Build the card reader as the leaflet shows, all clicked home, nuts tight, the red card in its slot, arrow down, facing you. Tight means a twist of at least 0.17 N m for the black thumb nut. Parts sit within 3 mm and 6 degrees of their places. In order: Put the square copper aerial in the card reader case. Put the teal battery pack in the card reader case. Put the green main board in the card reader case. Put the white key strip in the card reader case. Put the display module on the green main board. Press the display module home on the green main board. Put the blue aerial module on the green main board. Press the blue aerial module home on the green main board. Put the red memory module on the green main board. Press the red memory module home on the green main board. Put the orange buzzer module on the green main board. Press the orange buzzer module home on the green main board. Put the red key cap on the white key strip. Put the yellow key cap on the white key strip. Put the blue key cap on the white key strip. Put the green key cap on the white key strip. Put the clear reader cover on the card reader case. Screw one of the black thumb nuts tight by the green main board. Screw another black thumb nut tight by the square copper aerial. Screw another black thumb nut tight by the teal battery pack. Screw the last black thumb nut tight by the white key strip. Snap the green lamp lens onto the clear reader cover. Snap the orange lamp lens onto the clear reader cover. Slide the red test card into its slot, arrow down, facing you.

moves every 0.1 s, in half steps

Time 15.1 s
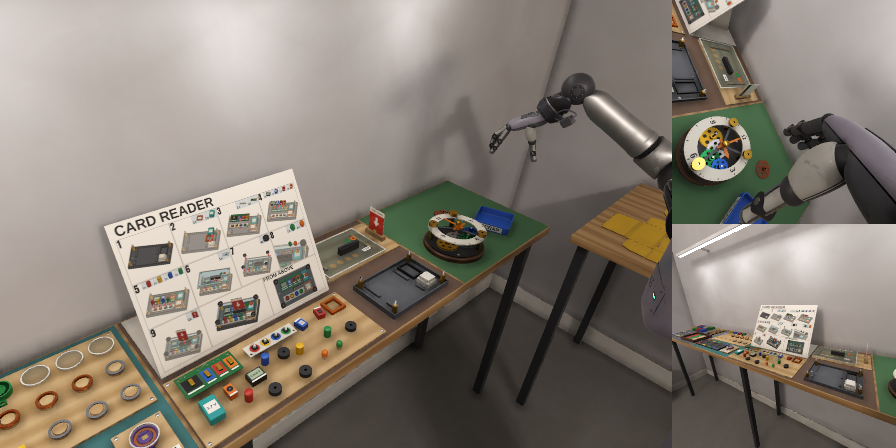C531 R617602524500600500410500543081t513490603i518589604m503590605r489590602e693593479

R499498498
B502502501
B509507502
B517515504
B526523507
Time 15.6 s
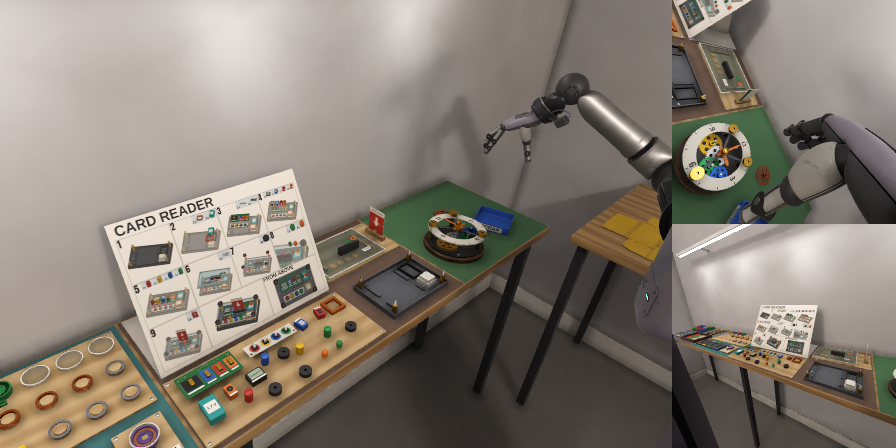C531 R611602522500600500409500542081t513490603i518589604m503590605r489590602e688593478

B534530509
B540535511
B545539512
B548542513
B550544513
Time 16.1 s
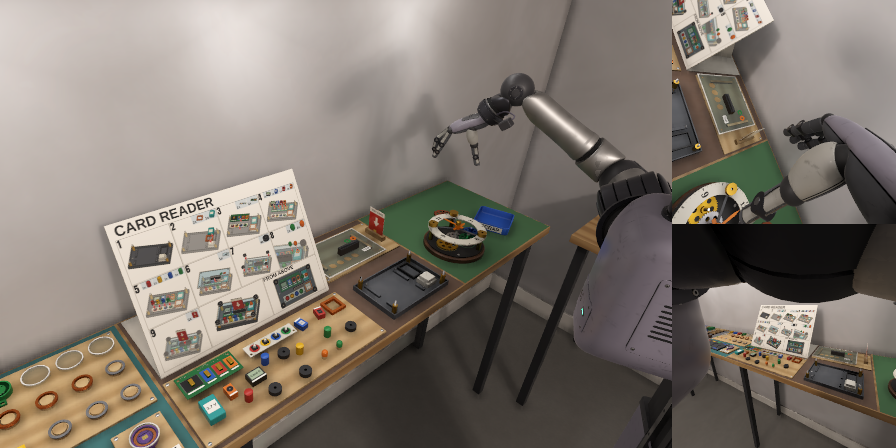C531 R575602511500600500408500538081t513490603i518589604m503590605r489590602e657593471

B550545514
B549544514
B547541513
B543537511
B537532510
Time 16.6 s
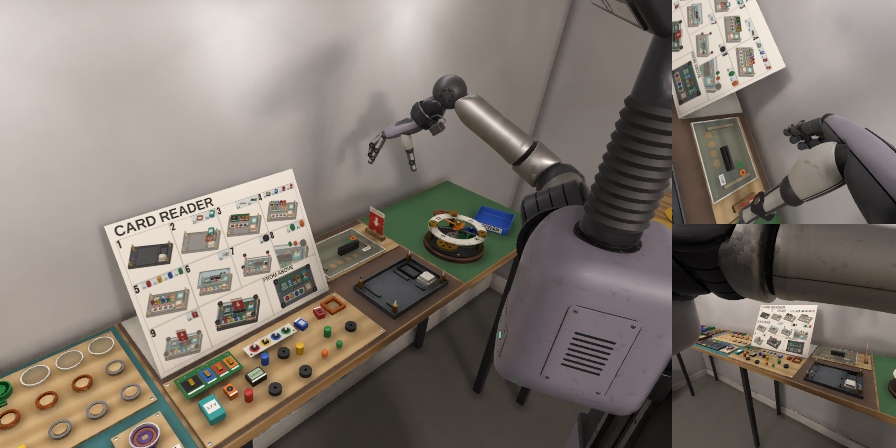C531 R536602497500600500406500534081t513490603i518589604m503590605r489590602e619593462

B530526508
B523520506
B515513504
hold
hold
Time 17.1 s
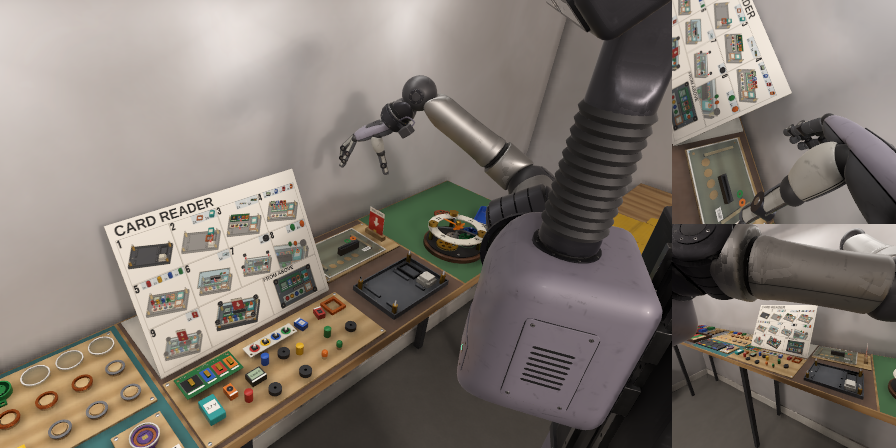C531 R522602492500600500405500532081t513490603i518589604m503590605r489590602e604593457

hold
hold
hold
hold
hold
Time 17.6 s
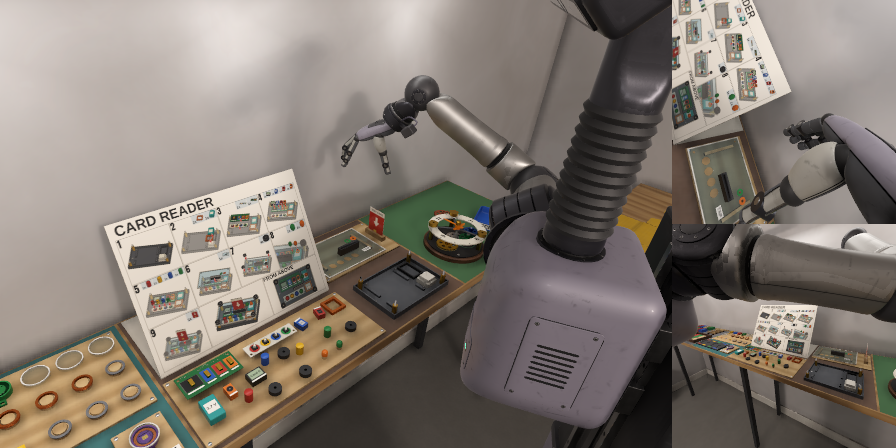C531 R523602492500600500405500532081t513490603i518589604m503590605r489590602e604593457

hold
hold
R499500498
Re505492496
Re506484494
Re509476490
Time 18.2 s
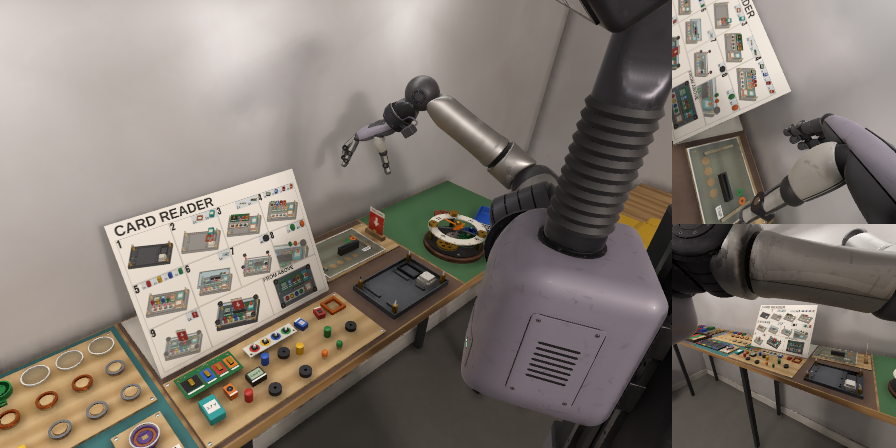C531 R523602493500600500405500532081t513490603i518589604m503590605r489590602e605592457

R499500496e509476490
Re509476490
hold
R499498498e505484496
hold
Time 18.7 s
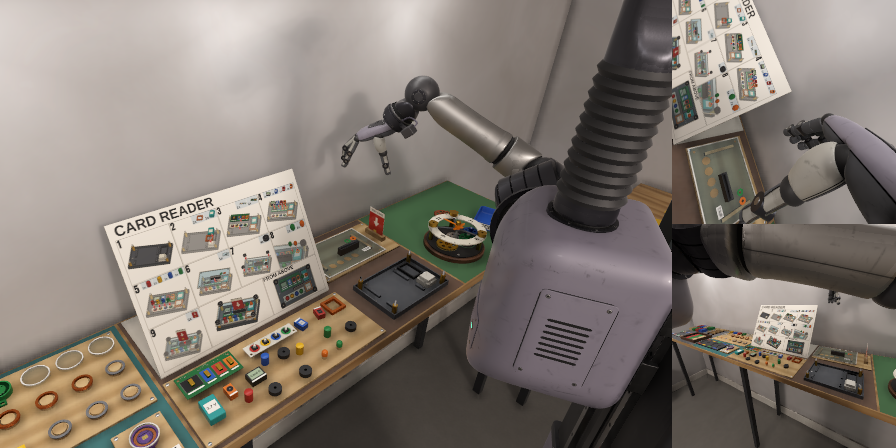C531 R523602492500600500405500532081t513490603i518589604m503590605r489590602e606587455

hold
hold
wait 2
Rr500496501
Ri501500500m501500500r500476499
Ri502500500r501449481
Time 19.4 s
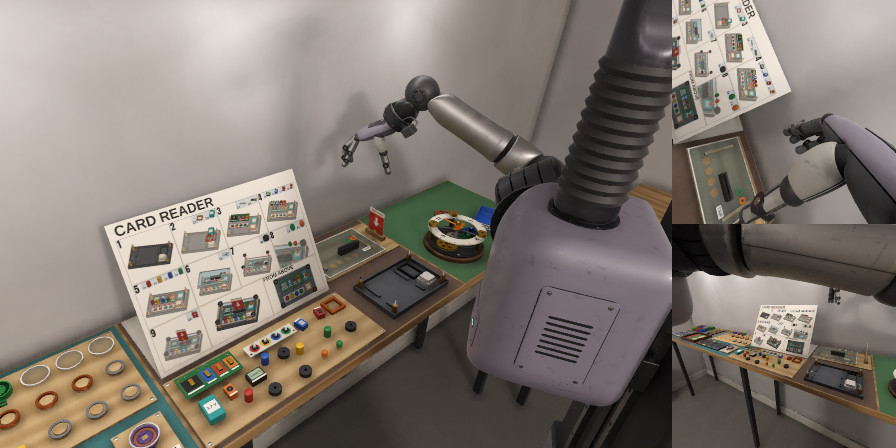C531 R524602492500600500405500532081t513490603i518589604m503590605r489583603e607587455

Rm502500500r502450459
Rr503471459
Rr502492472
Rr500499489
Rr500500495
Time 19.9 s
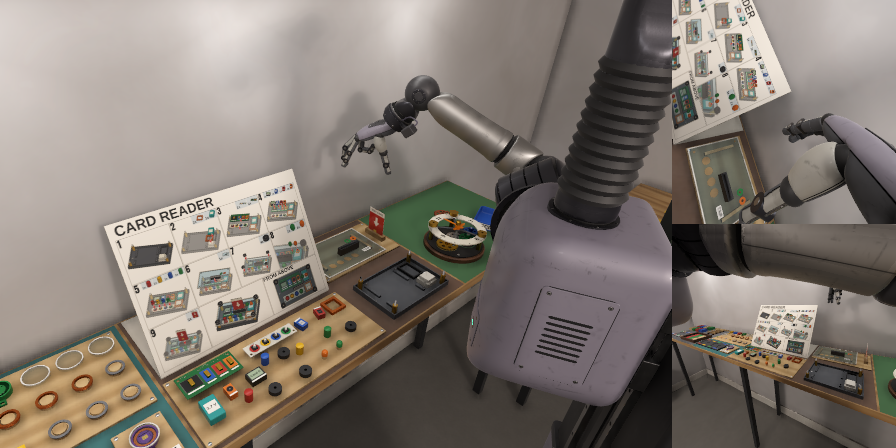C531 R524602492500600500405500532081t513489603i520589604m505590605r492533558e607587455

hold
R492498496500498500500
R478496491503496501500
R460492482506492504500
R442490471506486506500
R425488460507482508500
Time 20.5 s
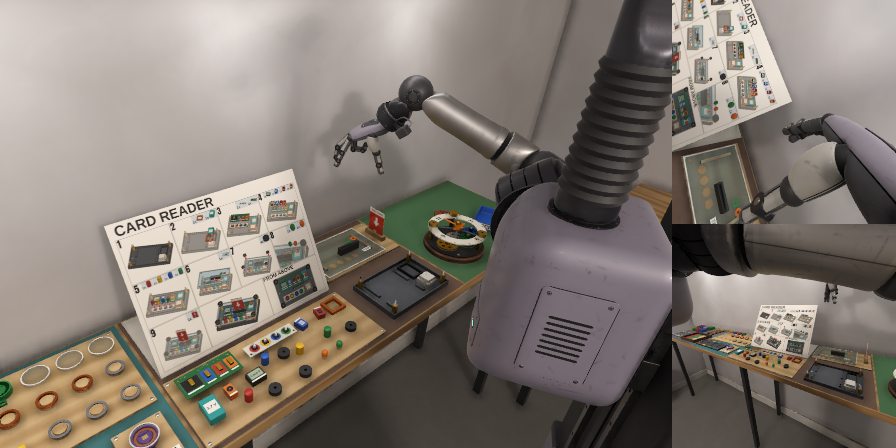C531 R518601490498600502404498528081t513489603i520589604m505590605r491534556e605584457

R411488448507478508500
R400492435508474510500
R393496420508470510500
R392504405506468511500
R396512392503466509500
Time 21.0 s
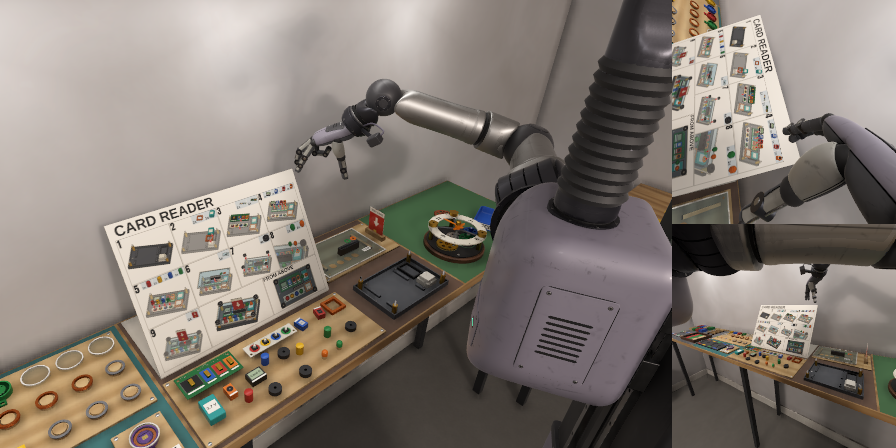C531 R499600478492599506401491511081t513489603i520589604m505590605r491534556e596572462

R405524380501466508500e435422513
R415536374498466507500e431412508
R433546375496468506500e426406500
R452556381494470502500e423402490
R472562391494474500500e419402479
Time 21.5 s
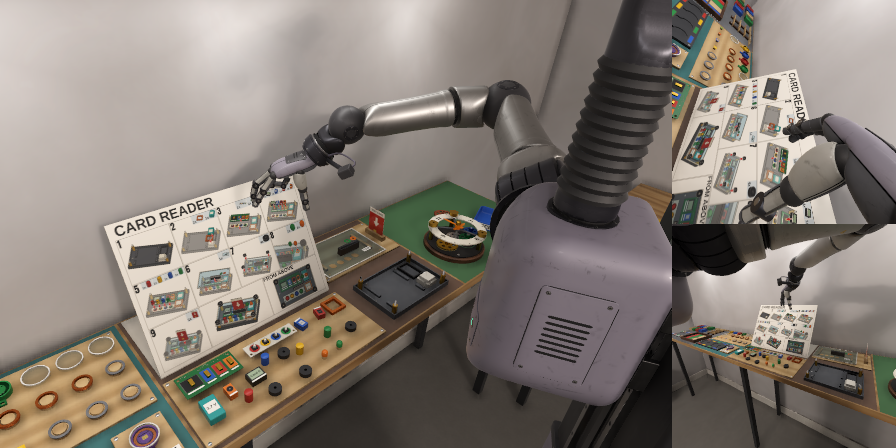C531 R479608450485599502402486484081t513489603i520589604m505590605r491534556e580553463

R491566406491480499500e418402469
R506566424491486497500e418404458
R521560449492494496500e416406446
R529550473e419412434
R536536494499504498500e424418424
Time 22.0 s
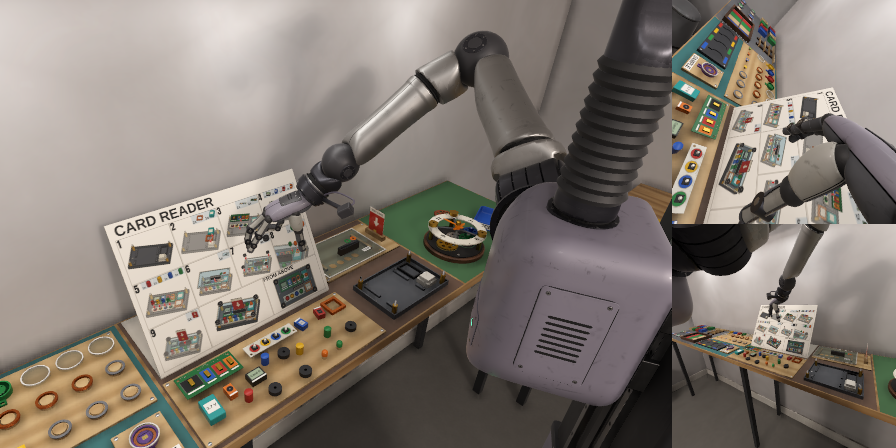C531 R480622435488599496404487475081t513489603i520589604m505590605r491534556e562531453

R539522514502508499500e428424417
R541504528505510503500e431432409
R541488539508510506500e436438403
R538470544509510508500e441446400
R532454546511510509500e447456398
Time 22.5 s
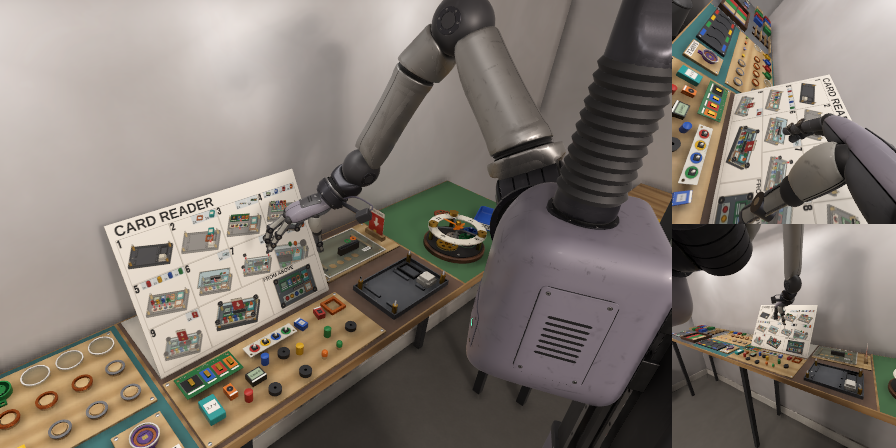C531 R489623442485599500403486481081t513489603i520589604m505590605r491534556e547517434

R528440545513510513500e455464399
R524432540513508515500e460472401
R523430530513504513500e468480405
R534446507504500499500e474486418
R547476482494496483500e485490437
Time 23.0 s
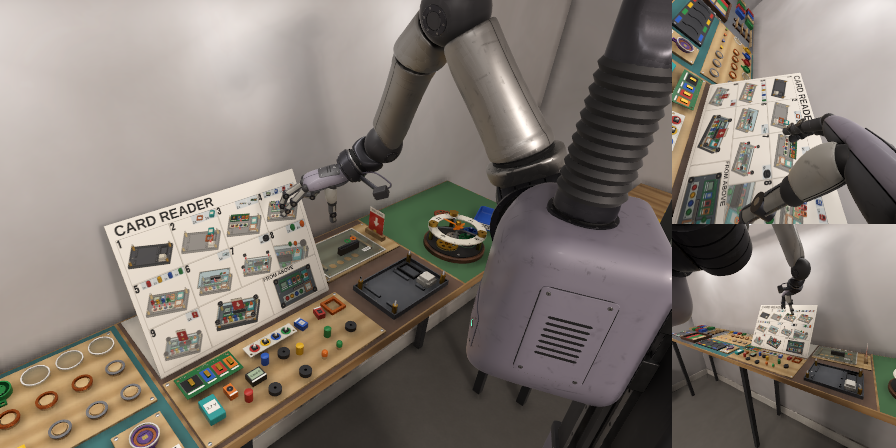C531 R494609450478597509403479484081t513489603i520589604m505590605r491534556e539510413

R554504467489494472500e493494460
R552518466488494470500e497496478
R545518472491496473500e499498485
R535512480493498479500e499498490
R525506485495498485500e500498494
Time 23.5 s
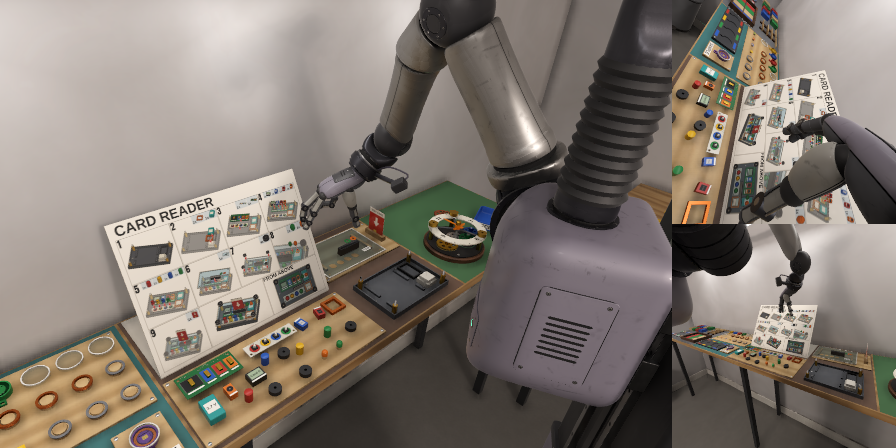C531 R506611444496600501402497482081t513489603i520589604m505590605r491534556e538509407

hold
hold
R501500497
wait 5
R499498496
hold
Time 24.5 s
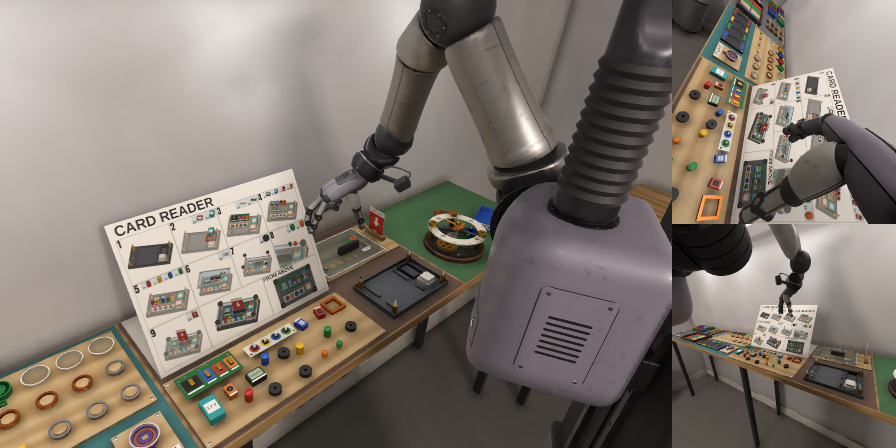C531 R507612443500600500402500482081t513489603i520589604m505590605r491534556e538509407

hold
hold
R501526504500510500500t500505501i500492501m500495500
R504552511500522500500t500512501i500485501m500488500
R503570516500534500500m500488500
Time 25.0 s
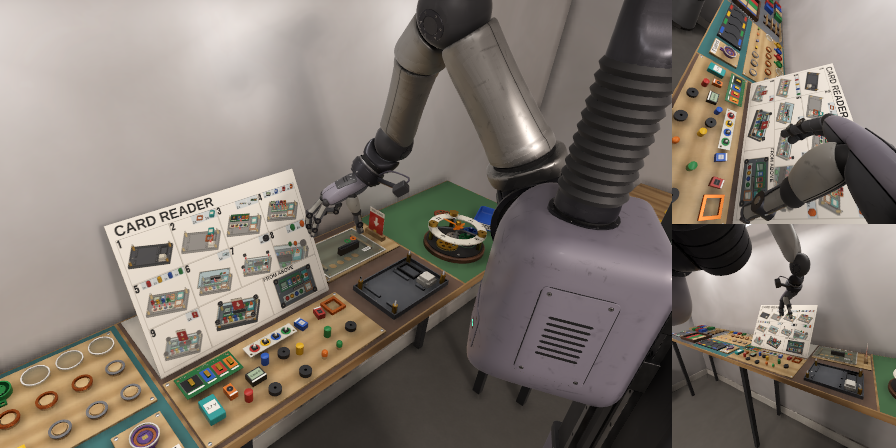C531 R507616444500600500401500487076t513494604i520581606m505585605r491534556e536511409

R504574518502542499500t500512500i500489500m500488500
R504572518502546499500t500510500i500495500m500489500
R506572517502546499500t500506500i500495500m500495500
R503570516500546500500t500502500i501500500m500499500
R504572518500548500500t501516499i500492500m500494499r500500498
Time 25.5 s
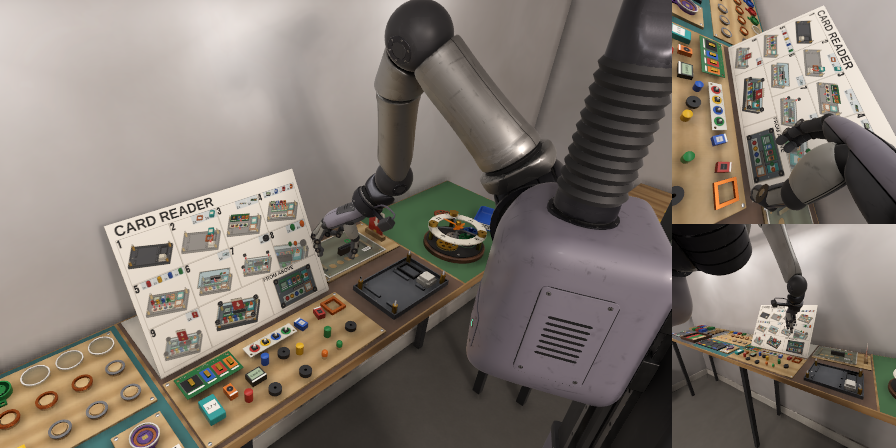C531 R508632448500600500402500519051t513508604i520570605m505571605r491534556e528521417

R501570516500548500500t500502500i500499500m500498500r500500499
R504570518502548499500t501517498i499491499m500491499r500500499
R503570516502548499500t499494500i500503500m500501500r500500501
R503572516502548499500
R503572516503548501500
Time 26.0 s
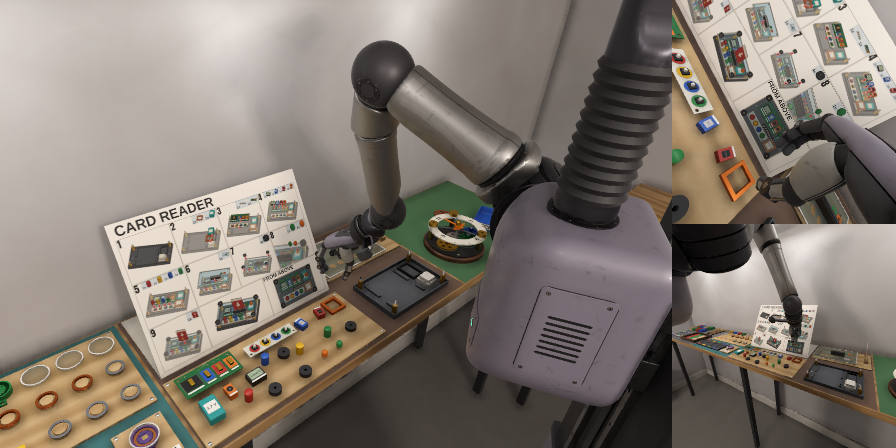C531 R509648452501600500415501553041t513514604i520567605m505567605r492534555e518535419

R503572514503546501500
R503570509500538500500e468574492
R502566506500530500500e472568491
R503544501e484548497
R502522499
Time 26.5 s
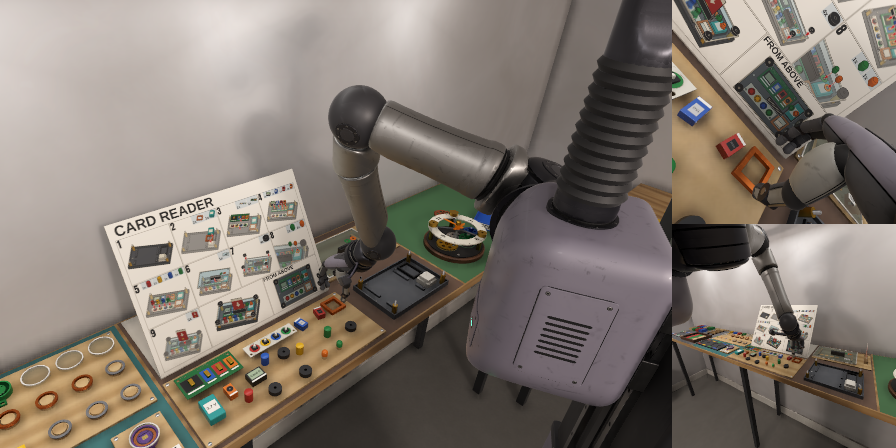C531 R509661455500600500431501573047t512510604i520569606m505569605r491534556e512550418

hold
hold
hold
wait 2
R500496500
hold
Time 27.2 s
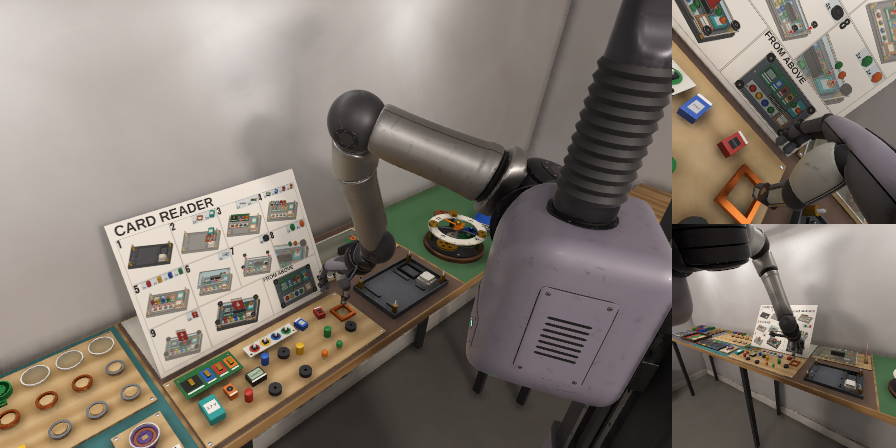C531 R509663455500600500433500574047t512510604i520569606m505569605r491534556e511551418

hold
R499498498
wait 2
R513498487500504500500
R524498477
R530500471502506499500
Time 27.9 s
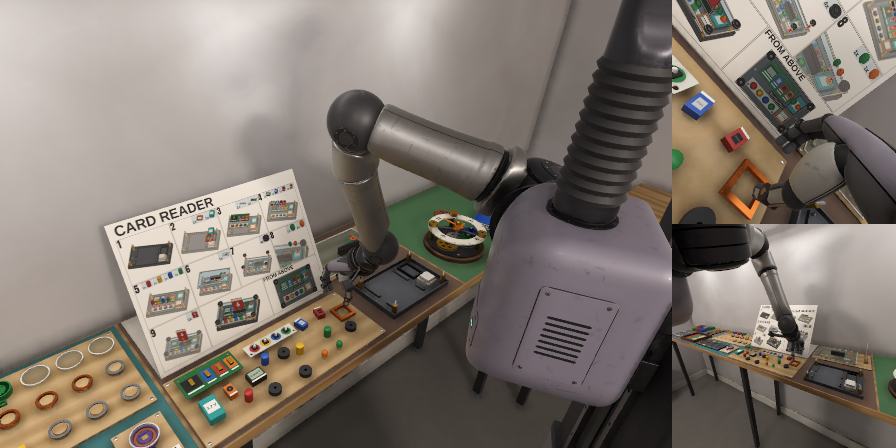C531 R511663453500600500434500575047t512510604i520569606m505569605r491534556e511550418

R528500471
R519500481
R511498490500502500500
hold
hold
hold
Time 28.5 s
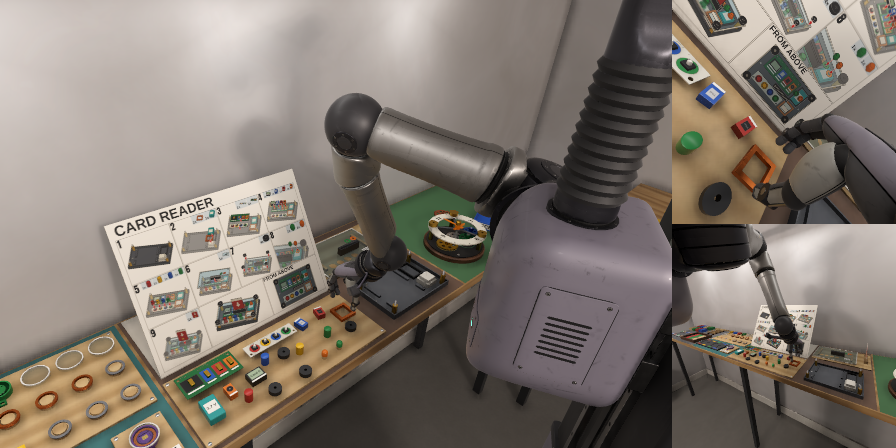C531 R515663450500600500435500576047t512510604i520569606m505569605r491534556e511551416

R499510498
R499522498
R499530498
R499532498
R501528497
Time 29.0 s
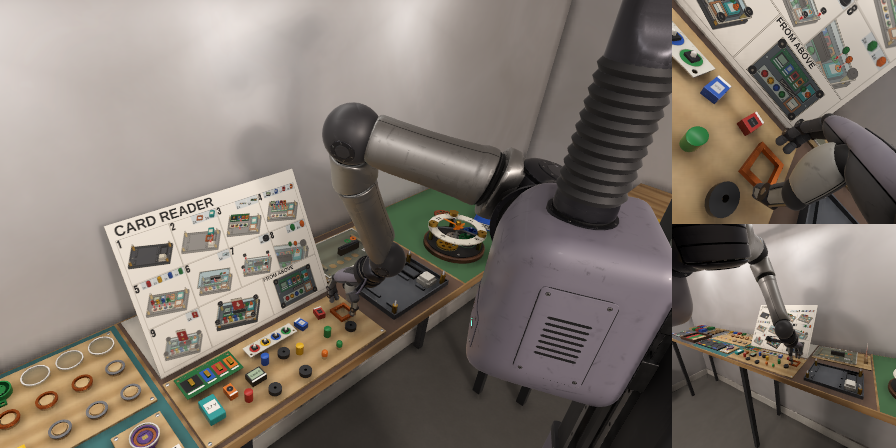C531 R514668450500600500435500576047t512510604i520569606m505569605r491534556e510556417

R501522497
R501512497
hold
hold
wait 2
Rt501506500i500495500m500495500
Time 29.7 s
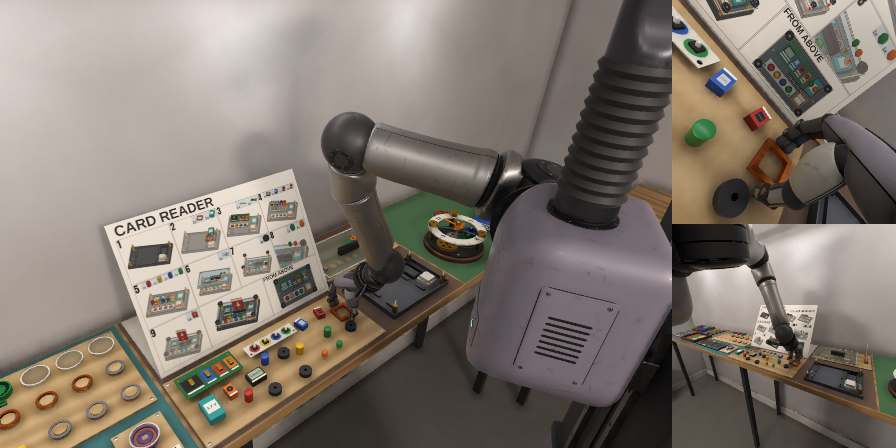C531 R515670450500600500435500576047t512510604i520569605m505569605r491534556e510559417

hold
hold
Rt500499500i500495500m500501500
Rt500499500i500495500
Rt500501500i500499500m500499500
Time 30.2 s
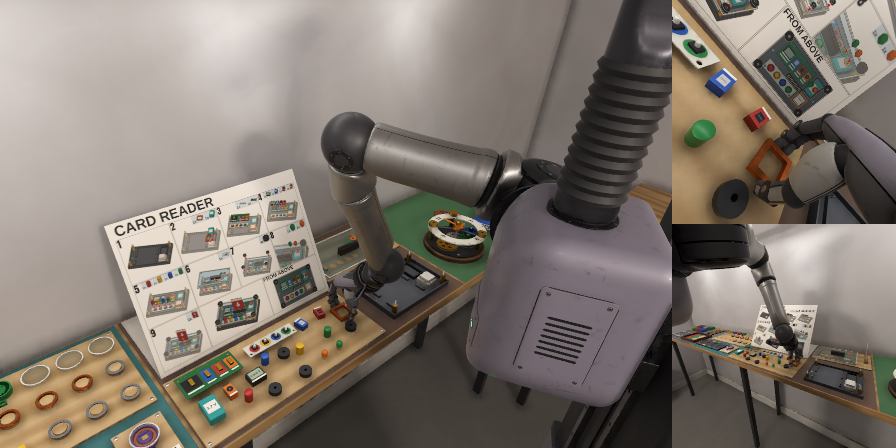C531 R514670450500600500435500576041t513512604i520565606m505566605r491534556e509559417

Rt501510499i500497499m500496499r500500499
Rt501518497i499494498m500492498r500500497
Rt501521495i499490498m500490497
Rt501520496m500490498
R500492500i499489499r500500498
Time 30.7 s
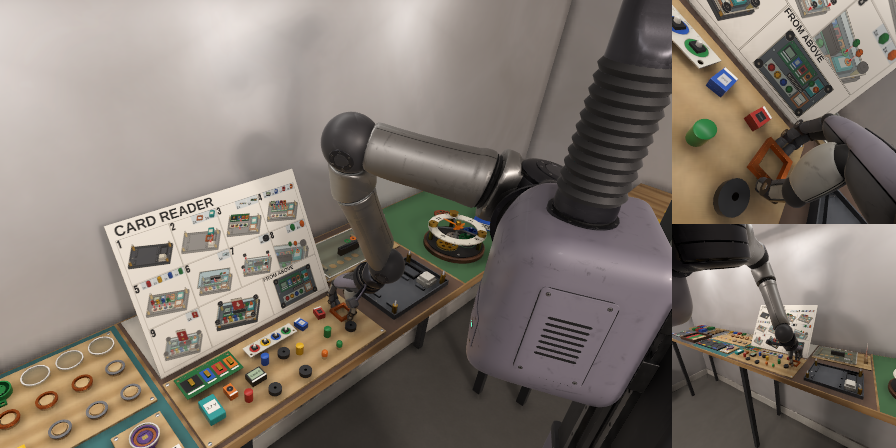C531 R515670450500600500435500576037t513515604i520565605m506565605r492534553e509559417

R500478500m499490498r500500498
R504458501r500500498
R510438505t502520495i499490498r500500498
R531434517
R558444535r500501498
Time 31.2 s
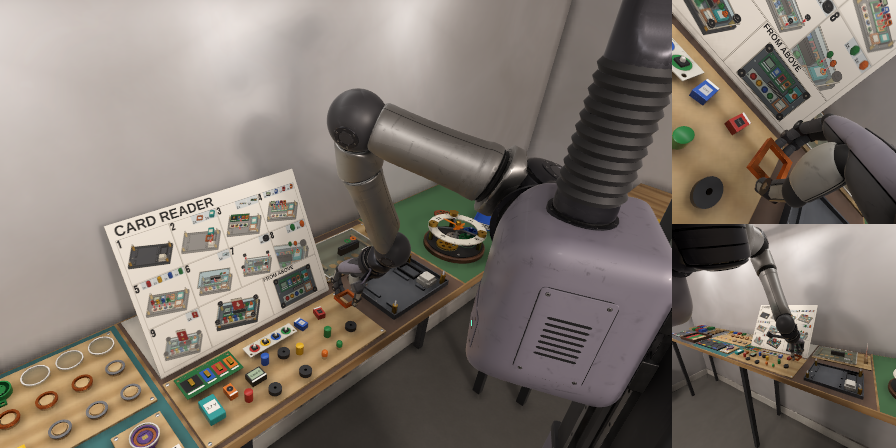C531 R517660452500600500435500576037t513515604i520564605m505564605r492534550e511550418

R584464550500498500500e531484561
R598482558e534506575
R605492562r500501498e538524580
R607498561500498500500
R608498563
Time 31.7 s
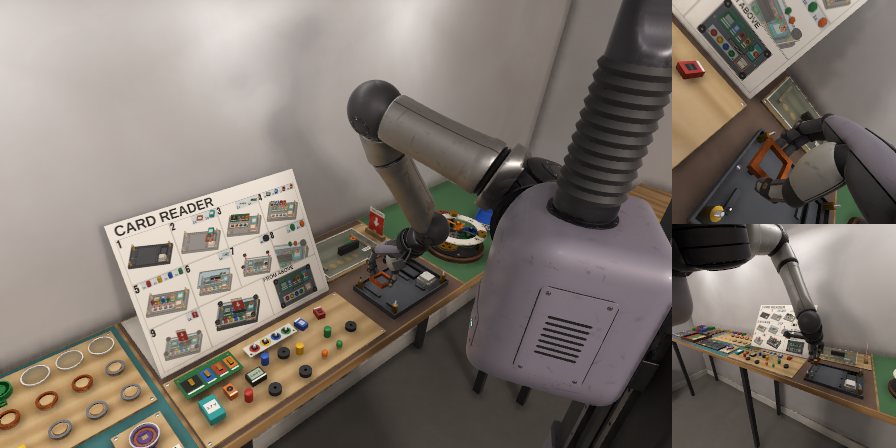C531 R539657465500600500434500575037t513515604i520564605m505564605r491536547e519550433

R607498561500498500500
R605498562
R605500562500498500500
R597508556
R582520548
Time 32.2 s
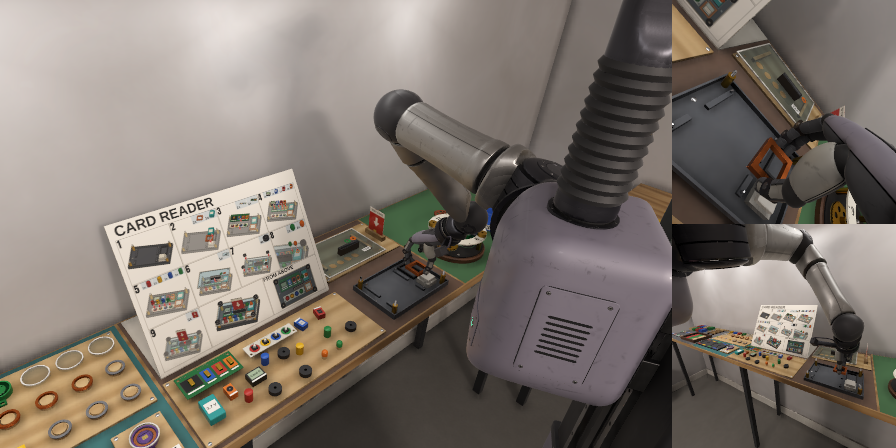C531 R559658477500600500433500574037t513515604i520564605m505564605r491536547e532558449

R558532533
R534538520
R515532508
R505518503
hold
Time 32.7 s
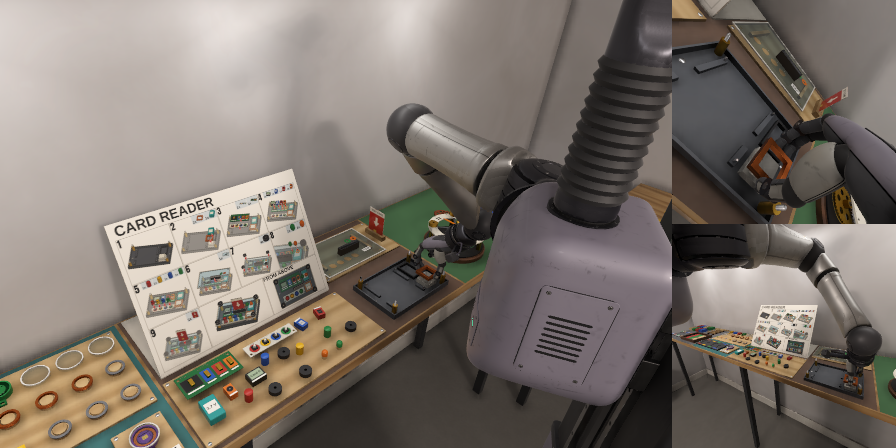C531 R567665482500600500433500574037t513515604i520564605m505564605r491536547e539565455

R499500498t500520495
hold
hold
hold
R501500497
R501502497500498500500
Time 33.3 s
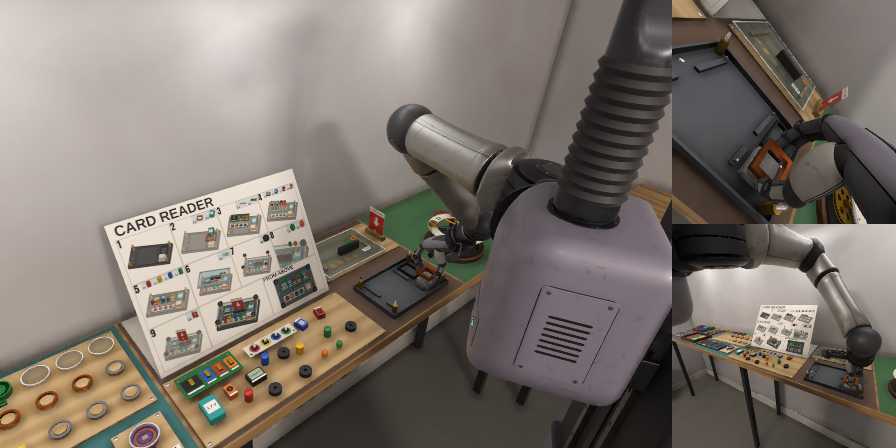C531 R567665482500600500433500574037t512515604i520564605m505564605r491536547e539565455

R501506497
R499508498
R499508498
R499508498
R499510498
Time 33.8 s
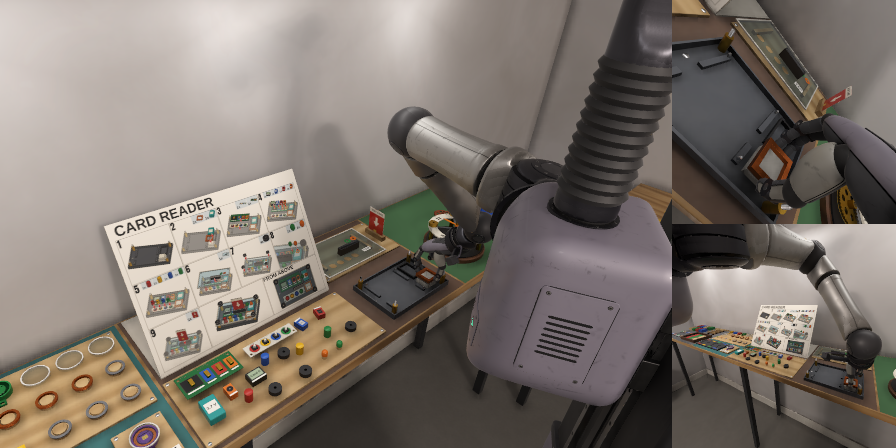C531 R567667482500600500433500574037t512515604i520564605m505564605r491536547e539567455

R499510498t502520495
hold
hold
hold
R502500499t501510499i500495500m500495499
Rt500499500i500499500m500499500
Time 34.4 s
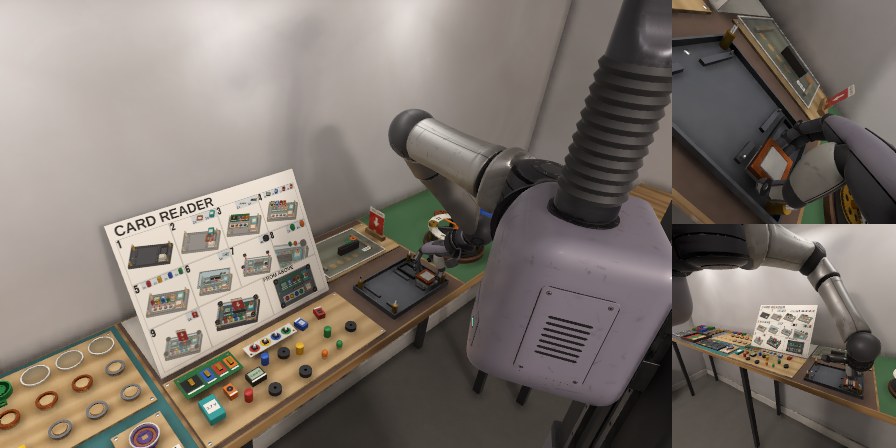C531 R567668482500600500432500574038t512514604i520565605m505565605r491536547e540568455

Rt500499500i500501500m500501500
Rt500498500i500503500m500503500
R499500498t500497500i500504500m500504500
Rt500495500i500505500m500505500r500499502
Rt500496500i500503500m500503500r500499504
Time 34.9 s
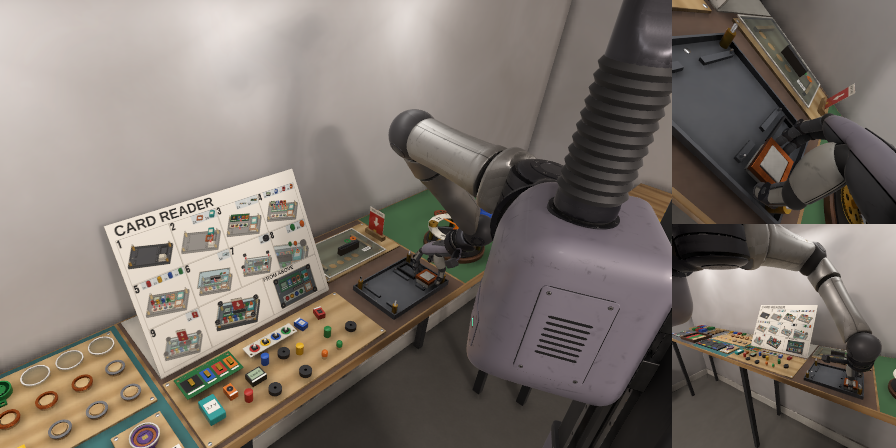C531 R567668482500600500433500574047t512509604i520569605m505569605r492535548e540568455

Rr500498505
R499486496r500499505
R496464495t501500500r500499504
R484446484500498500500r500500503e470462480
R461438465500494500500e457454466
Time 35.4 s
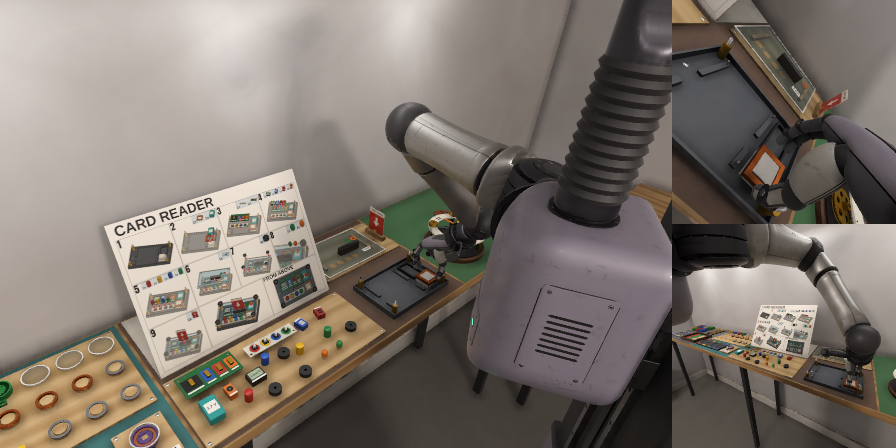C531 R566662481500600500432500573049t513508604i520570605m505570605r492534555e538565454

R438448443500486500500e445452455
R418470426500476500500e442466448
R409486417500468500500
R403496412500462500500
R402498411500458500500
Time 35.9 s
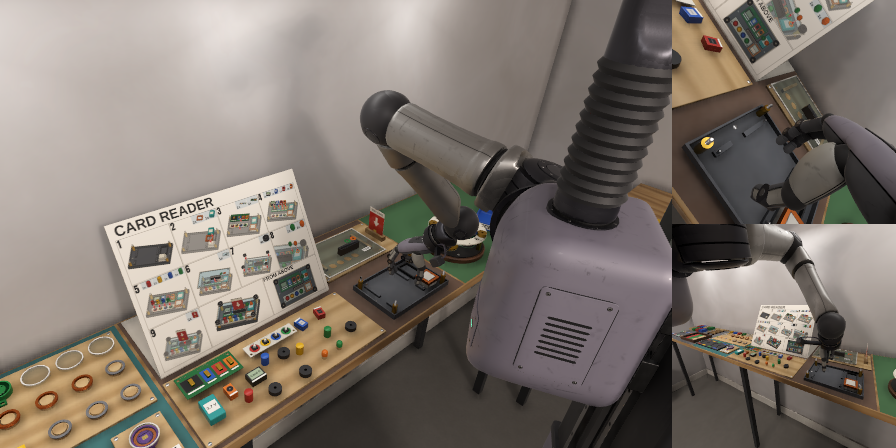C531 R548657465500600500418500558049t513508604i520570605m505570605r492534555e525557443

R402498411500456500500
R404500410498456501500
R402498411498458501500
R402498411498458501500
R402498411501458502500e462480413
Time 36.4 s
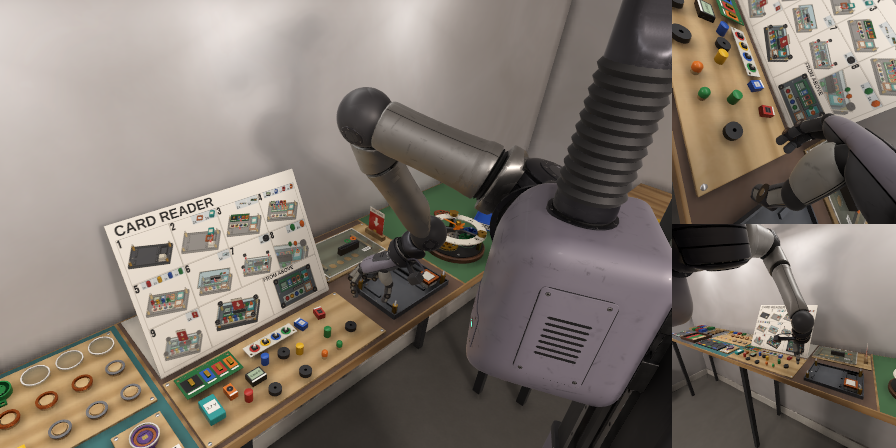C531 R529657448500600500405500532049t513508604i520570605m505570605r492534555e515552427

R404500410501456502500
R404500410500456500500
R402498411500458500500
R402498411500458500500e495468442
R404498410500458500500e504464469
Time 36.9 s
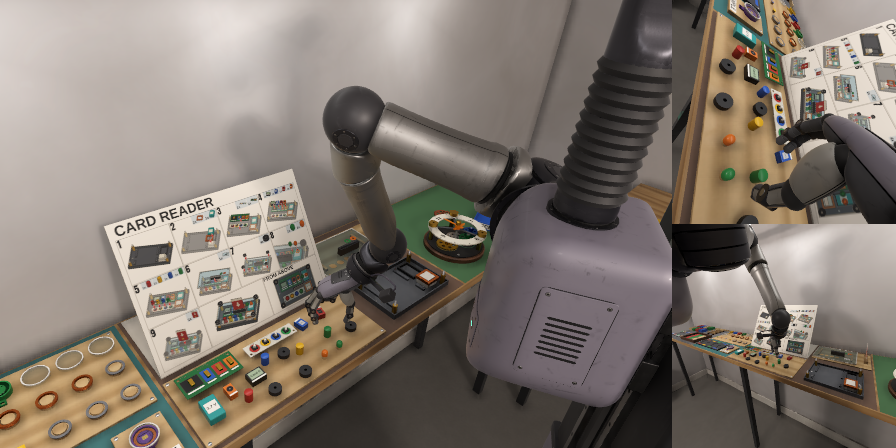C531 R505657427500600500400500497049t513508604i520570605m505570605r492534555e510547409

R402498411498456501500e509466484
R402498411498456501500e508474491
R402498411501456502500e506482494
R403496412501458502500e502490487
R403498412501458502500e497500486
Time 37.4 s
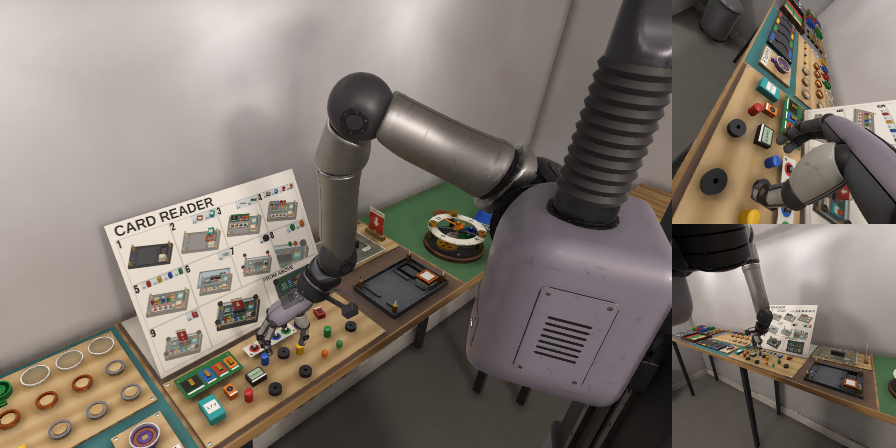C531 R484657407500600500406500465049t513508604i520570605m505570605r492534555e511541406

R402498411498458501500e497508505
R402498411498458501500e497516516
R405498414498462501500e493526517
R409500419501468502500
R421508428501478502500
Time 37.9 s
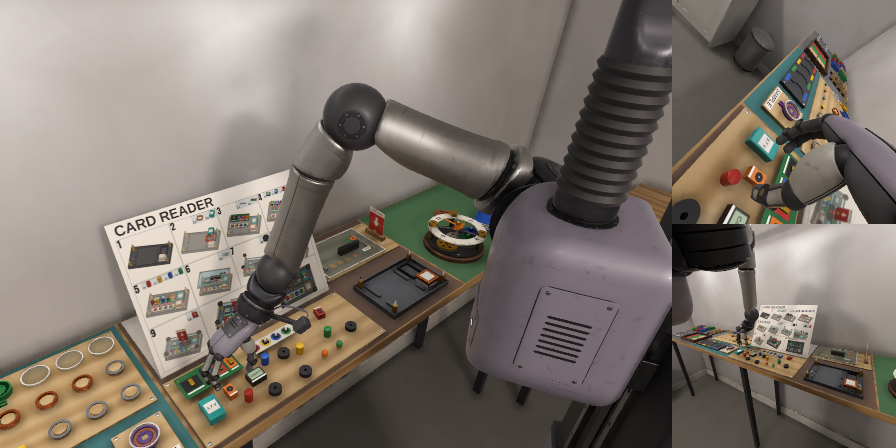C531 R463658389500600500420500440049t513508604i520570605m505570605r492534555e510545407

R438520443501486502500
R462524462
R481516481
hold
R499500498
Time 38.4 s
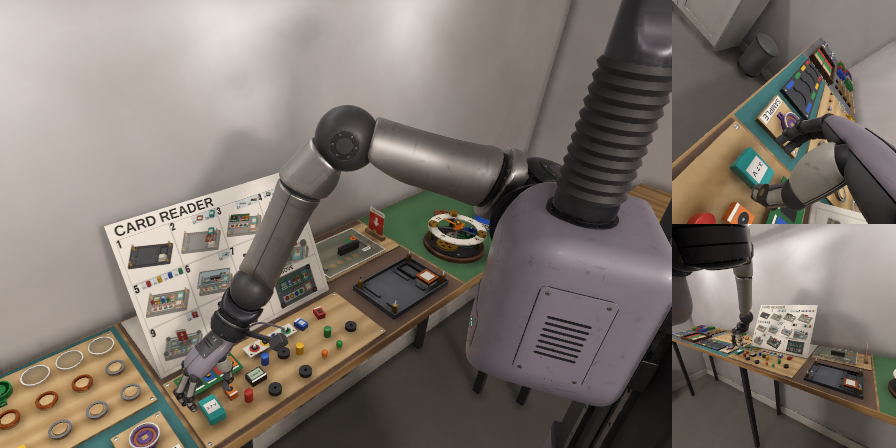C531 R456661383500600500423500436049t513508604i520570605m505570605r492534555e508552405

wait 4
R504500499
hold
hold
hold
Rt500505500i500496500m500496500
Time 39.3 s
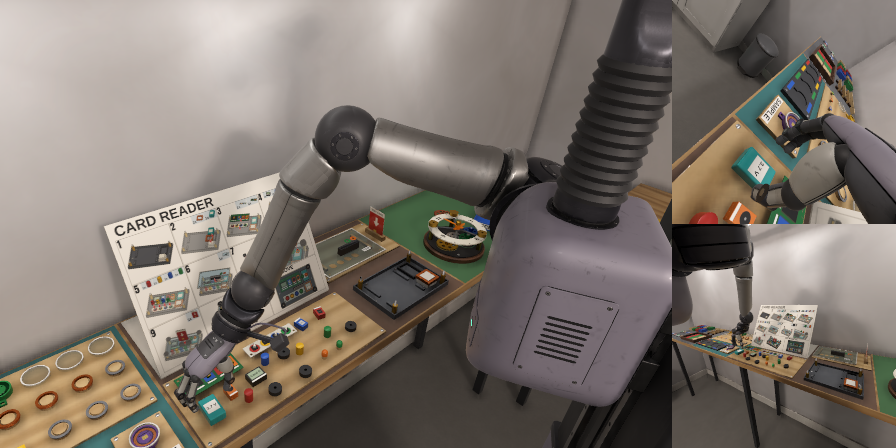C531 R457661383500600500423499436049t513508604i520570605m505570605r492534555e508552405

Rt500506500i500495500m500495500
Ri500495500m500495500
Rt500501500i500499500m501500500
Rt500506500i500497500m500497500
Rt500502500i500498500m500498500
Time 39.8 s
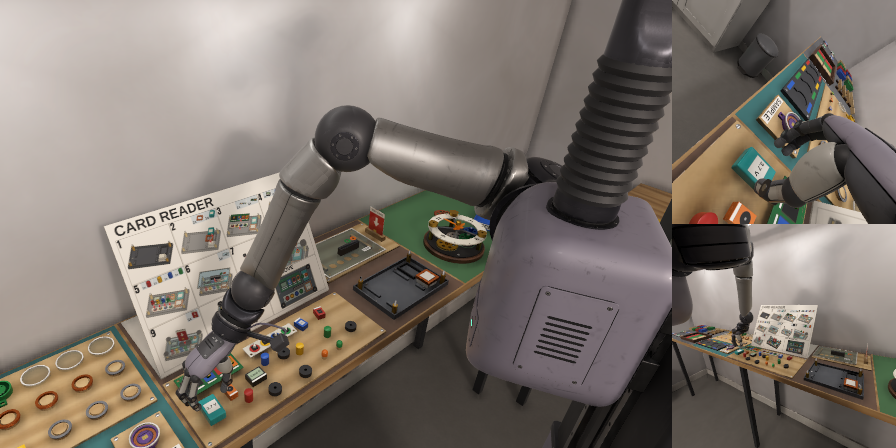C531 R457661383500600500423500436037t513515604i520564605m505565605r492534555e508552405

Rt500506499i500496499m500496499
Rt500499500i500499500m500499500
R502500499
R502510499500498500500
R502520499t500499500
R502528499
